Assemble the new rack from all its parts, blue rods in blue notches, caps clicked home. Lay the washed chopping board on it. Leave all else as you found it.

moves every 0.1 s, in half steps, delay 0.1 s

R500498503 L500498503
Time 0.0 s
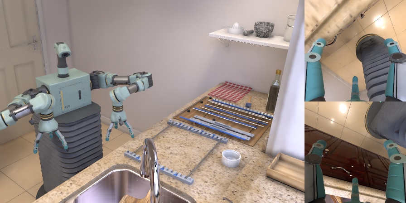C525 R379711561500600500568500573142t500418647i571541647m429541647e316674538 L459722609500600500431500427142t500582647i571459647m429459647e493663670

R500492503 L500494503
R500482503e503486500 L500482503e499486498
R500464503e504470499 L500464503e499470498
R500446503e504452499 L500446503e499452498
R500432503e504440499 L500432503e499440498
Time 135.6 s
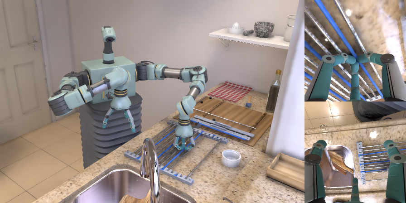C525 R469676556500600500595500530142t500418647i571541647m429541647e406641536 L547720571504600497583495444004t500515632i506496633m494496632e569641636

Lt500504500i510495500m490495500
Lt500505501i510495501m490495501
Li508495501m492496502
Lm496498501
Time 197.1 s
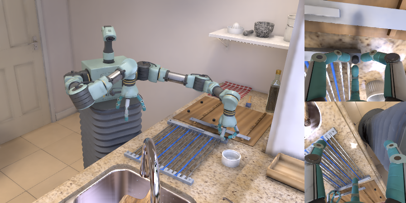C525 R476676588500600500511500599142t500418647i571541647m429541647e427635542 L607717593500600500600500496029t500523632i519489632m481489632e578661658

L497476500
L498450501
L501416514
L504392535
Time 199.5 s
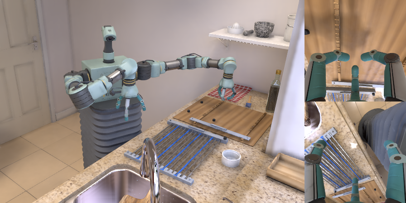C525 R476676588500600500511500599142t500418647i571541647m429541647e427635542 L624699684500600499600500499030t500523633i520488632m481489632e569650727

hold
hold
hold
B502493497
B506479492
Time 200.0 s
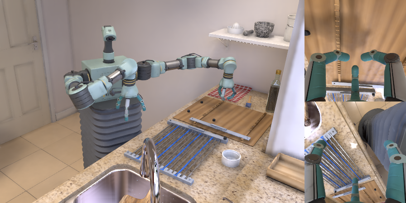C525 R476676588500600500511500599142t500418647i571541647m429541647e427635541 L624699685500600500600500499030t500523633i520488632m481489632e569650727

B511463487
B514453483
B514450482
B512456484
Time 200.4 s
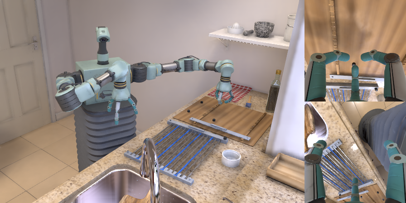C525 R462676575500600500515500599142t500418647i571541647m429541647e413636532 L614698666500600500600500496030t500523633i520488632m481489632e562650714

B508471490
B505487495
B506489495
B513478490
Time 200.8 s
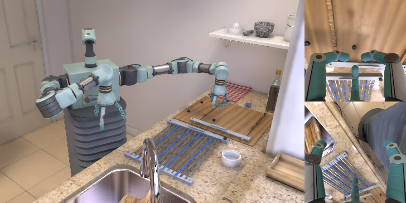C525 R451676566501600500517500598142t500418647i571541647m429541647e401635524 L606698653500600500600500493030t500523633i520488632m481489632e554650700

B521464485
B525456482
B524456482
B519464485
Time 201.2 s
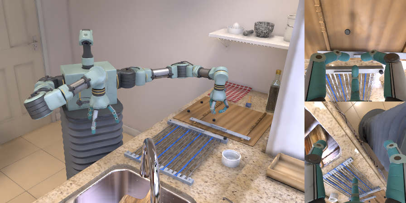C525 R440676551500600500521500598142t500418647i571541647m429541647e387636513 L598698632500600500599500489030t500523633i520488632m481489632e549650684

L506504518 B511481492
hold
hold
hold
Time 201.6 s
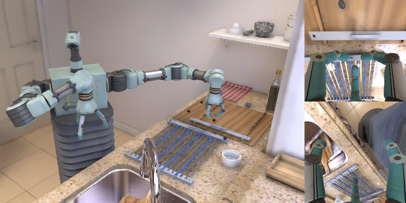C525 R433676545500600500523500597142t500418647i571541647m429541647e380635505 L592698622500600500599500487030t500523633i520488632m481489632e543650671

hold
hold
hold
hold
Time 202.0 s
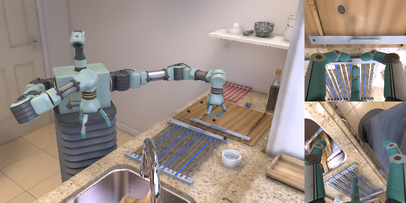C525 R434676545500600500523500597142t500418647i571541647m429541647e379635505 L593698622500600500599500487030t500523633i520488632m481489632e544650672

hold
hold
hold
hold
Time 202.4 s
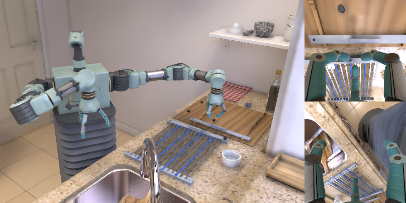C525 R434675545500600500523500597142t500418647i571541647m429541647e380635505 L594699623499600500599500487030t500523633i520488632m481489632e543650672

hold
hold
L506502528
L518512559
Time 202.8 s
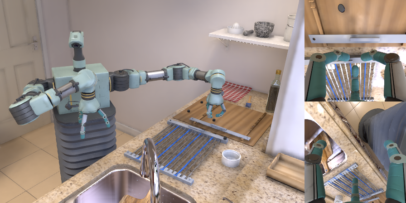C525 R434676545500600500523500597142t500418647i571541647m429541647e379635505 L593698622500600500599500487030t500523633i520488632m481489632e544650672

L532520597
L538528622500498500500
L543540634
L540554631
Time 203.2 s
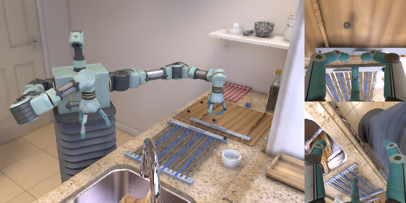C525 R434676545500600500523500597142t500418647i571541647m429541647e379635505 L598702635499600500599501487030t500523633i520488632m481489632e541649676

L531568600
L519574564
L508556530
L501532512
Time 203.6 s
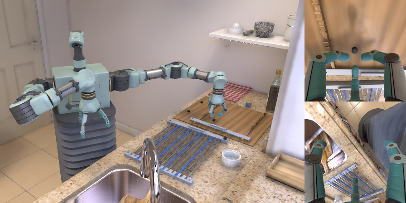C525 R434676545500600500523500597142t500418647i571541647m429541647e379635505 L603712650499600500599501488030t500523633i520488632m481489632e539649681

hold
hold
L496498501
hold
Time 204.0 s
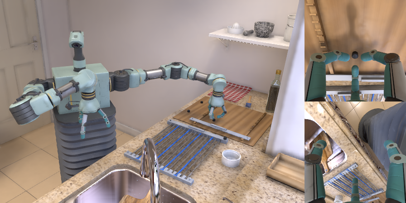C525 R434676545500600500523500597142t500418647i571541647m429541647e379635505 L603715651500600500599500488030t500523633i520488632m481489632e539650681

hold
L497506502
L497516502
L497522502
L498524501
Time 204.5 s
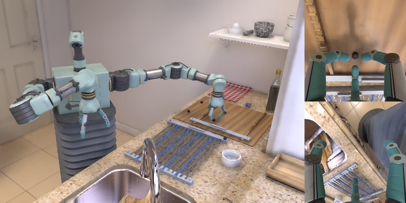C525 R434676545500600500523500597142t500418647i571541647m429541647e379635505 L603716651500600500599500488030t500523633i520488632m481489632e539650681

L497518500
hold
hold
hold
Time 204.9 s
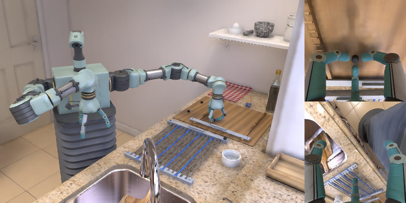C525 R434676545500600500523500597142t500418647i571541647m429541647e379635505 L603720651500600500599500488030t500523633i520488632m481489632e539651680

hold
Lt500495500i497502500m503502500
Lt500494500i496502500m504503500
Li496502500
Lt500496500i496503500m504502500
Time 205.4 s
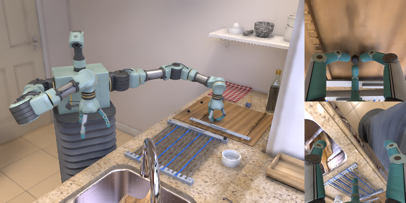C525 R434676545500600500523500597142t500418647i571541647m429541647e379635505 L603720651500600500599500488025t500519633i518489633m482490632e539651680

Lt500497500i496503500m504502500
Lt500497500i496503500m504502500
Lt500496500i496502500m504502500
Lt500497498i495502497m504503497
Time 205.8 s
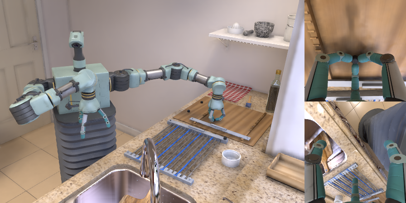C525 R434676545500600500523500597142t500418647i571541647m429541647e379635505 L603720651500600500599500488016t500515633i514492633m486492633e539651680

Lt500490492i485508488m514508488
Lt500483485i477513477m523513477
L497492502t500481484i476515475m525514475e502506499
L496470501t500482485i476515476m525514476e500504500
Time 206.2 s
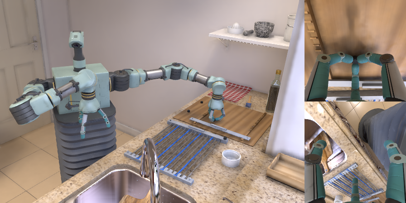C525 R434676545500600500523500597142t500418647i571541647m429541647e379635505 L603720651500600500599500488012t500514632i512492632m487493632e539651680

L491444502e496500505
L468420497
L438412495500498500500
L400428491500496500500
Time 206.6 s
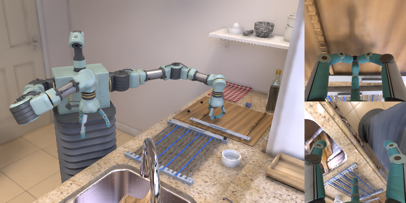C525 R434675545500600500523500597142t500418647i571541647m429541647e379635505 L602714651500600500599500488012t500513632i512492632m487493632e538651682

L373452489500494500500
L356476487500494500500e439502582
L348490486500494500500e439510575
L344496484e441516568
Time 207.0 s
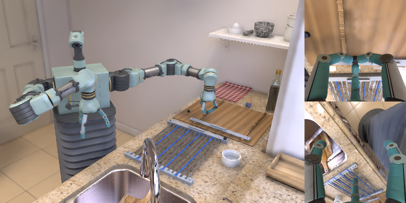C525 R434676545500600500523500597142t500418647i571541647m429541647e379635505 L587706649500600500599500490012t500513632i512492632m487493632e531648693

L344500484498494501500e446514557
L342498485500494503500e450516553
L342498485500494503500e451516545
L342498485500494503500e455522540
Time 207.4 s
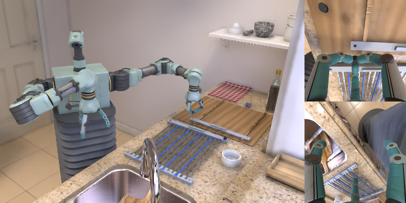C525 R434676545500600500523500597142t500418647i571541647m429541647e379635505 L564706646501600500600499493012t500513632i512492632m487493632e521651703

L348502486e462524532
L372512488498496501500
L401524490
L440522494
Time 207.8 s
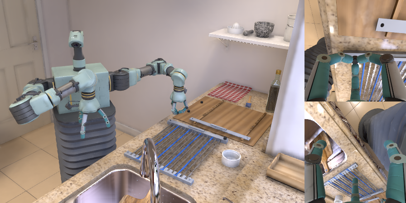C525 R434675545500600500523500597142t500418647i571541647m429541647e379635505 L542706644500600500600500495012t500513632i512492632m487493632e515654708

hold
hold
hold
hold
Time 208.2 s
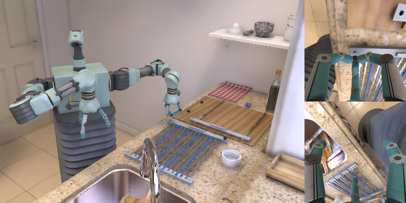C525 R434676545500600500523500597142t500418647i571541647m429541647e380635505 L535709643500600500600500496012t500513632i512492632m487493632e513656710

L497498502500498500500i477516476m525513476
hold
hold
L498496501500500500500
L497498500e506508495
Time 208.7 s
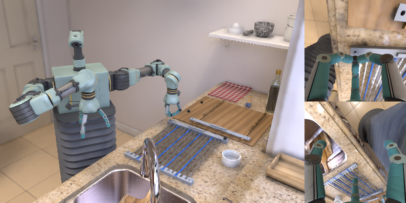C525 R434676545500600500523500597142t500418647i571541647m429541647e379635505 L534709643500600500600500497012t500513632i512492632m488493632e513656710

L497508500e505512496
L496520501
L496524501
L497526502
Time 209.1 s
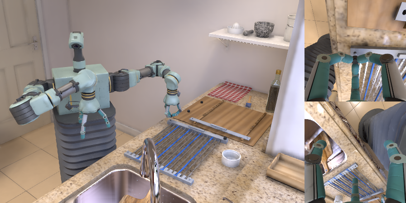C525 R434676545500600500523500597142t500418647i571541647m429541647e379636505 L534711643500600500600500496012t500513632i512492632m488493632e513657710

L498522501
L498516501
L498512501
L498508501
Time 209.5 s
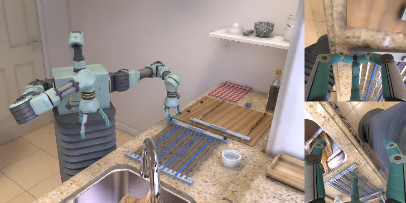C525 R434676545500600500523500597142t500418647i571541647m429541647e379635505 L534715643500600500600500496012t500513632i512492632m488493632e513658710

L498506501
hold
hold
hold
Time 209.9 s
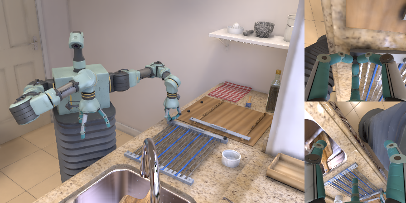C525 R434676545500600500523500597142t500418647i571541647m429541647e379635505 L534716643500600500600500496012t500513632i512492632m488493632e513659710

hold
L497502500
L496510501
L496518501t500482486i477517476m526512476
L496522501
L497530502
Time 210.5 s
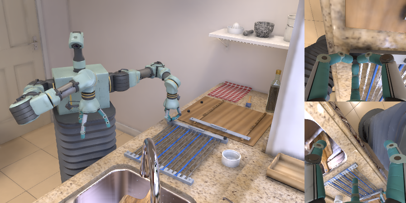C525 R434676545500600500523500597142t500418647i571541647m429541647e379635505 L534717643500600500600500497012t500513632i512492632m488493631e513659710

L497536502t500482485i476515476m524514476
L498536501
L498532501
L498522501t500481487i476514479m524513480e502516496
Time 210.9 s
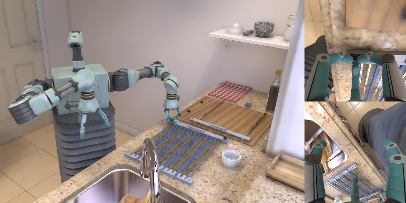C525 R433676545500600500523500597142t500418647i571541647m429541647e380635505 L534718643501600499600499497013t500515630i513493630m487494629e513659710

L498510501e502510499
L498500501
L498494501
L498494501
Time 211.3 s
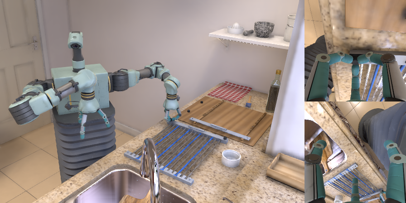C525 R434676545500600500523500597142t500418647i571541647m429541647e380636505 L534718643500600500600500497013t500514630i513493631m488493629e513660710

L497494502i475514477
hold
Li475515475m524514478
hold
hold
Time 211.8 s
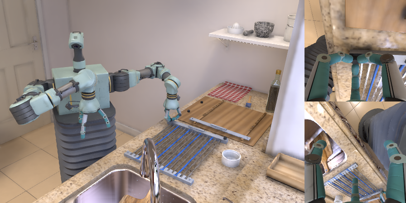C525 R434676545500600500523500597142t500418647i571541647m429541647e379635505 L534717643500600500600500496012t500514632i513493632m488493630e513660710

hold
hold
hold
L498496504
hold
hold
hold
L497498502
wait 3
Lt500488491i483510486m516509488
Lt500498498i496502498m503502498
Lt500501500i501500500m499500500
Lt500503500i502499500m498499500
L498498501t500504500i504498500m497498500
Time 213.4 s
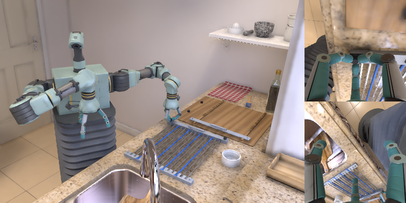C525 R434676545500600500523500597142t500418647i571541647m429541647e380636505 L534717643500600500600500496015t500515632i513493632m486493631e512660710

Lt500506500i506497500m496497500
Lt500506500i505497500m494496501
Lt500503500m497497501
Lt500501500m498498501
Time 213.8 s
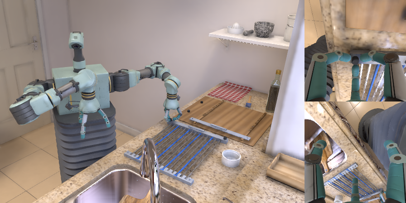C525 R434676545500600500523500597142t500418647i571541647m429541647e379636505 L534717643500600500600500497027t500522632i518490632m482490631e512660710

Lt500500501m500499501
L497488500
L498464501
L512440499500494500500
L541428488500482500500
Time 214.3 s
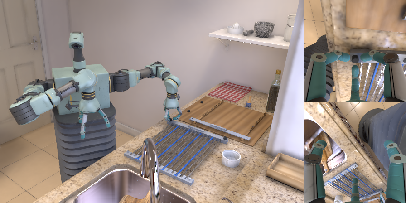C525 R434676545500600500523500597142t500418647i571541647m429541647e379636505 L534715643500600500600500496028t500522633i519489632m481489632e513659710

L576432477500468500500
L603452466500458500500e566486444
L618472460498452501500e570494436
L624488458498448501500e570502431
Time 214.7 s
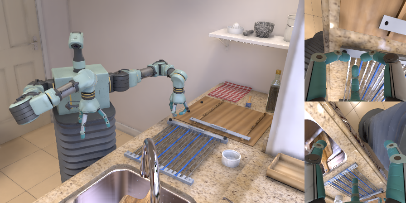C525 R434676545500600500523500597142t500418647i571541647m429541647e379636505 L545706640500600500599500512028t500522633i519489632m481489632e518655706

L627494458498446501500e568498428
L628496460500446500500e569498419
L628496460500446500500
L627496458500448500500
